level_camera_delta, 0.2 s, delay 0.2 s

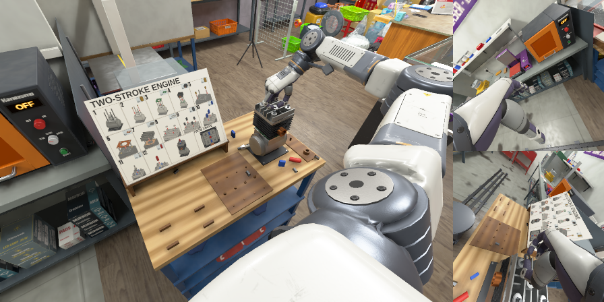R 169 422 601, -2 100 -1, -95 -2 -30, 4, tips 18 32 107, 19 59 108, 7 44 64, -10 42 58, -22 41 52. L -575 171 -158, 0 100 0, 70 0 -72, 96, tips 15 12 123, 21 -106 124, 4 -106 125, -13 -107 122, -28 -104 102. Base. Head -44 47. Camera 685, 0 73 68, 100 0 0

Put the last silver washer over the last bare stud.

R504510505500500500496t500503498i500496498m500500500r500500500l501499501 L500500500 B500500500
